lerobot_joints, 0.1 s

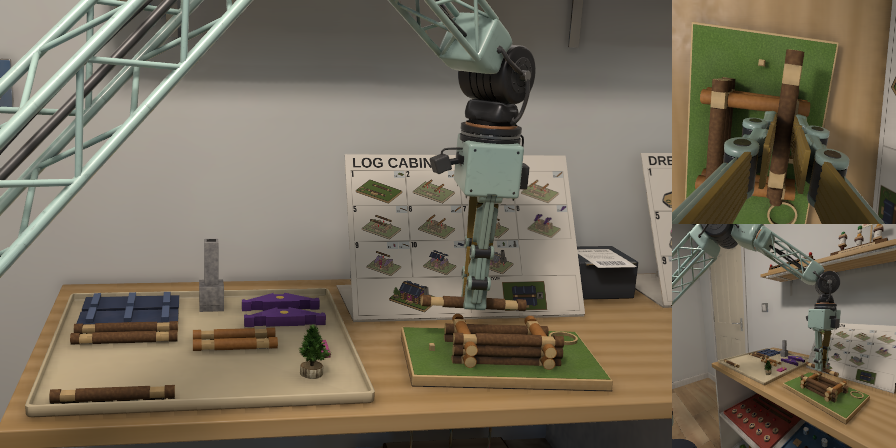R joints 54 44 79 1 58 45, 556 -723 921, 0 3 -100, 99 -16 -1, 17. Torso joints 18. Base. Camera -664 -278 1355, 95 -17 -25, -17 -98 3
{"j1.pos": 54.2, "j2.pos": 44.2, "j3.pos": 79.3, "j4.pos": 0.8, "j5.pos": 57.9, "j6.pos": 44.8, "grip.pos": 10, "t1.pos": 18.1, "forward.pos": 0.0, "left.pos": 0.0, "turn_left.pos": 0.0}

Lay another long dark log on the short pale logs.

{"j1.pos": 55.3, "j2.pos": 46.1, "j3.pos": 76.2, "j4.pos": 0.3, "j5.pos": 58.0, "j6.pos": 44.0, "grip.pos": 6, "t1.pos": 18.1, "forward.pos": 0.0, "left.pos": -0.1, "turn_left.pos": 0.0}
